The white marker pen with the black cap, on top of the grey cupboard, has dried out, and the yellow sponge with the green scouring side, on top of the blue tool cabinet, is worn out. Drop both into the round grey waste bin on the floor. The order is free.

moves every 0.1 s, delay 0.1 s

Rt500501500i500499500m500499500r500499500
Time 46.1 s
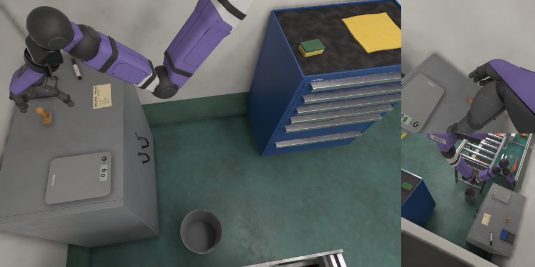C561 R402627343500600500401500486093t515490622i521603619m504605623r487605619l472601598e473641374

R500500502502499501500t500509500i500492502m500491500r500491500l500494503
R500500505505498503500t500512500i500490503m500488500r500488500l500492504
R499500509509497505500t500511500m500488500r500489500l500492504
R498500513512495507500t500511500i500492502m500488500r500490500l501494503
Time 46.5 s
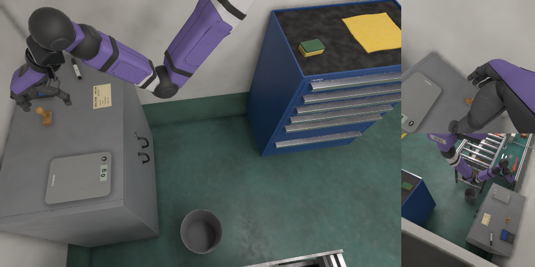C561 R402627344497600506401498484081t515499622i521596621m504596623r488596620l472595602e473641374

R498499517514494508500t500511500i500490501m500488500r500489500l501494503
R498499520514494509500t500510500i500489501m500488500r500489500l501491503
R497500522515494509500t500507500i500487500m500488500r500490500l500490503
R496501523515493508500t500506500i500494500m500495500r500495500l500489503
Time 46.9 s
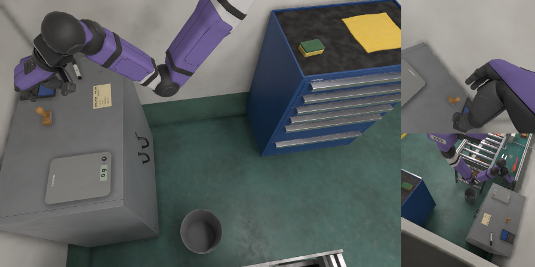C561 R401627353484595525404491474056t515511622i521584623m504581623r488583620l473587605e474642376

R495501526515492507500t500505500i500495500m500495500r500495500l500497501
R495502531515492507500t500506500i500496500m500498500r500496500l500497501
R494505538514491506500t500499500m500497500l500498500
R492508544513491504500t501512497i500489499m500494499
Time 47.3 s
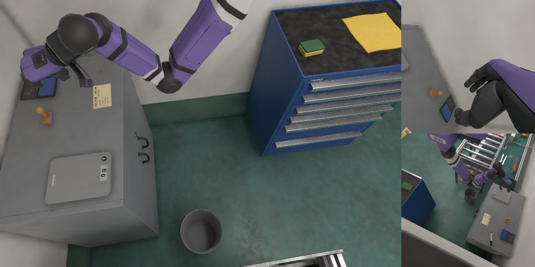C561 R399627366471585544409489461043t515518622i521576623m504575623r488577620l472580607e476645382

R490513548510491502500t500502500i500499500m500500499
R487517548506492500500t501509498i500496499m500498499
R485520549503494500500t499497501i500505500m500503500
R482521547500496500500m500502501
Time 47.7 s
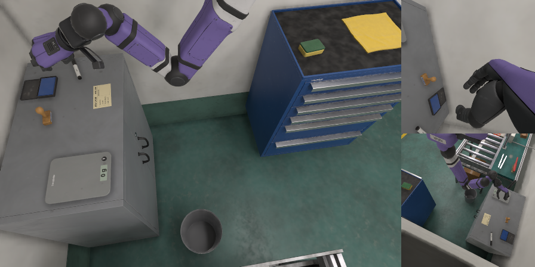C561 R394633386464579550415494448033t516524621i521571622m504573622r488576620l472577607e482649393

R481523545498498501500
R481525543498499501500e514506515
R483524538t500499500e516507507
R487522529e514506502
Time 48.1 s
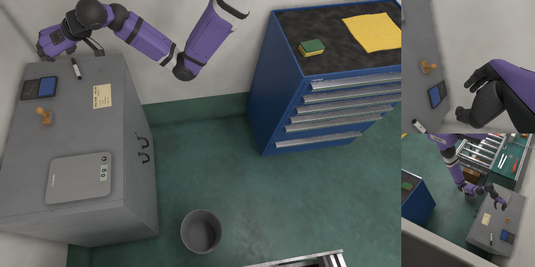C561 R387644405462580547416492446039t515521622i521575623m504575623r488576620l472578607e488653401

R488519525500501501500e508503503
R487521526500502501500
R484529529501503501500
R481535531501504500500
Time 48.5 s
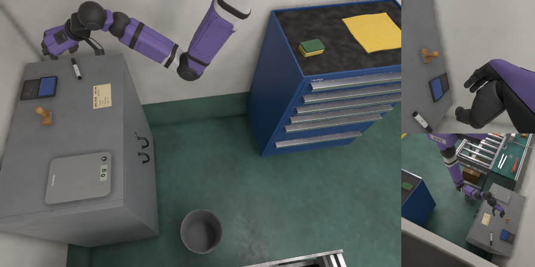C561 R381653417462580547415491447040t515520622i521575623m504575623r488576620l472578607e492654402

R479539531501505500500
R478538529502507500500
R479538526502508500500
R479535523501508499500
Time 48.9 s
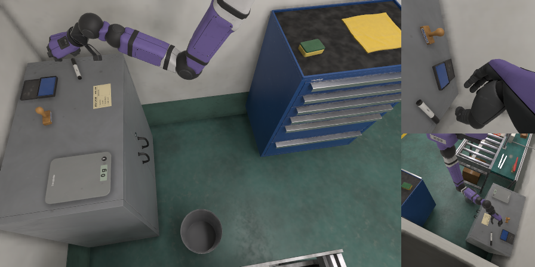C561 R373670430467579552411493455040t515520622i521575623m504575623r488576620l472578607e491653403

R482530521501508499500
R486524515501506500500
R491517510501504500500
R494510506501503500500
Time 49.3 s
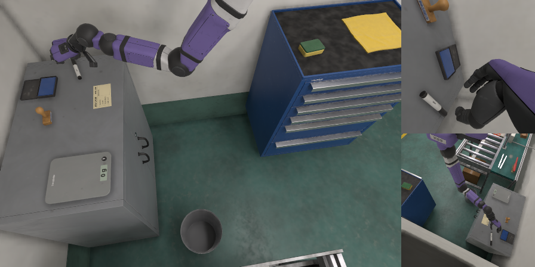C561 R367682439474579556407494464040t515520622i521575623m504575623r488576620l472578607e486651404

R496504502
hold
hold
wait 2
R496505506
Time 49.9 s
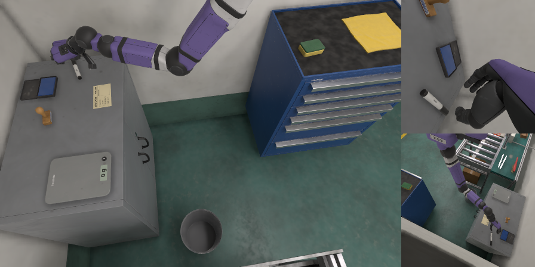C561 R366684441475578557406495465040t515520622i521575623m504575623r488576620l472578607e484650404

R492510513
R487515520
R485521522
R487527522
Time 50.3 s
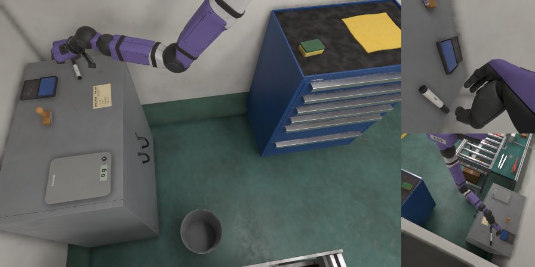C561 R363688445475578557406495465040t515520622i521575623m504575623r488576620l472578607e481648407

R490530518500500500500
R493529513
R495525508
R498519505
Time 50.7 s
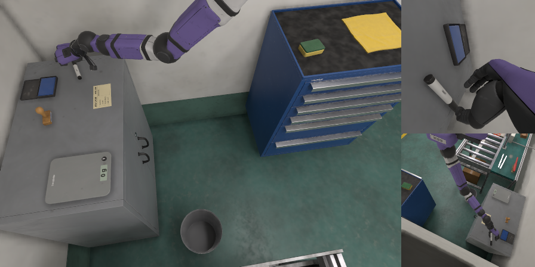C561 R358700454475579557406495466040t515520622i521575623m504575623r488576620l472578607e473642412

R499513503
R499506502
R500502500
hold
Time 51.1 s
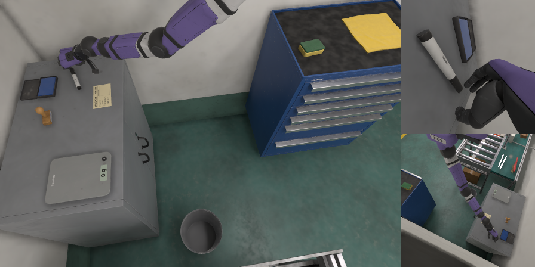C561 R358706455475578557406495466040t515520622i521575623m504575623r488576620l472578607e470639414

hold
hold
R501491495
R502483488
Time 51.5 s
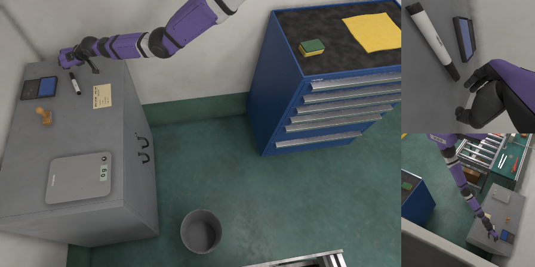C561 R358706455475578557406495466040t515520622i521575623m504575623r488576620l472578607e470639414

R504486475
R505493467500499500500
R506502464
R505509469
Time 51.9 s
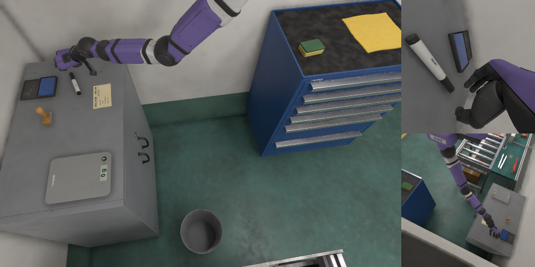C561 R359701448475579556406495465040t515520622i521575623m504575623r488576620l472578607e475644408

R503513480
R501512492
R500507499
hold
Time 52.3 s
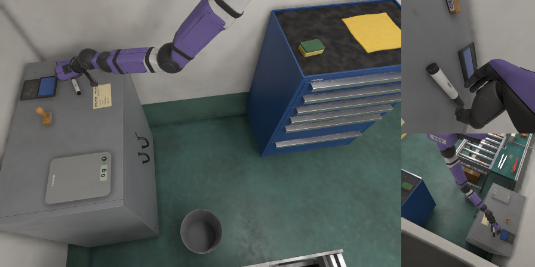C561 R360705437474578556407495465040t515520622i521575623m504575623r488576620l472578607e477646404

R500501500
hold
R500500500
R500501498
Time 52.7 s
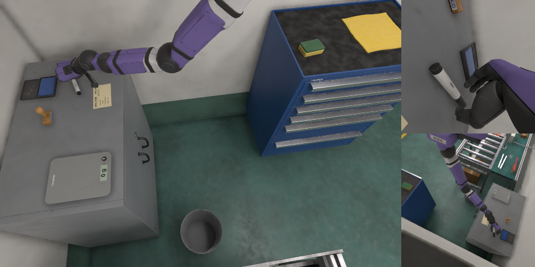C561 R360706437474578556407495465040t515520622i521575623m504575623r488576620l472578607e477646404

R501503496
R502504496
R502504496
R502503496
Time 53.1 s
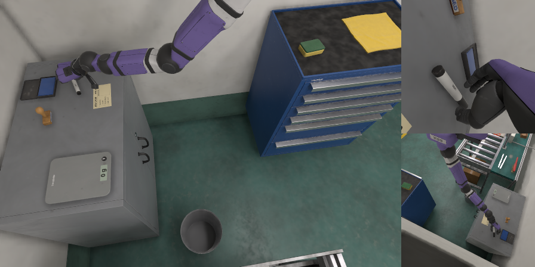C561 R360707435474579556407495465040t515520622i521575623m504575623r488576620l472578607e477646404

R502503495
R501504497
R500505499
R500505500
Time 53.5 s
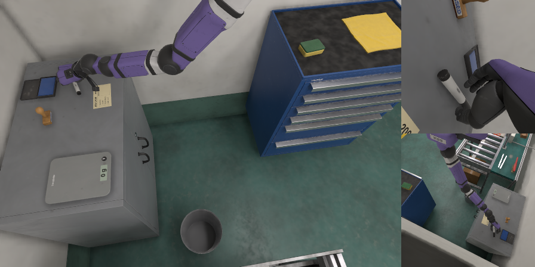C561 R361708434474578556407495465040t515520622i521575623m504575623r488576620l472578607e478646403

R500504500
R500504500
R500504500
R500505500
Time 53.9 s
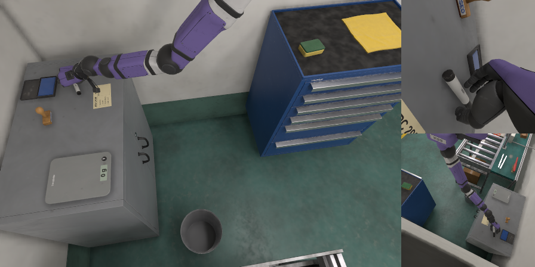C561 R361710434474578556407495465040t515520622i521575623m504575623r488576620l472578607e477646403

R500505500
R501500500
Rt502501500i500501501
Rt502500501
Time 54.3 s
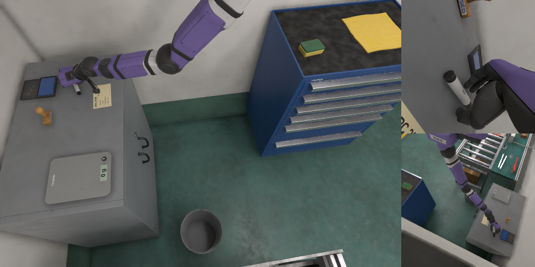C561 R361711433474578556407495465040t514520622i521575622m504575623r488576620l472578607e477646403

Rt502500500
Rt502500500
hold
Rt501507500i500489500m500493500r500492500l500487501
Rt501512500i500483499m500487500r500487500l500483501
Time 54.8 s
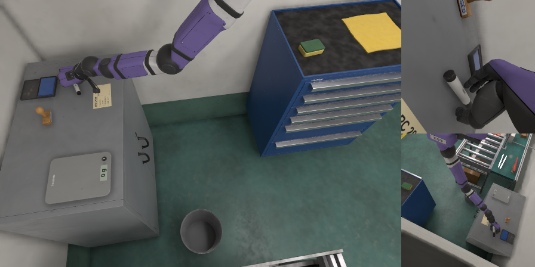C561 R361711433474578556407495465040t514520622i521575623m504575623r488576620l472578607e477646403

Ri500489499m500487500r500486500l500488501
Rt500511500i500492499r500493499l501494500
Rt500503500i500496499m500494499r500495499
Rt500503500m500497500
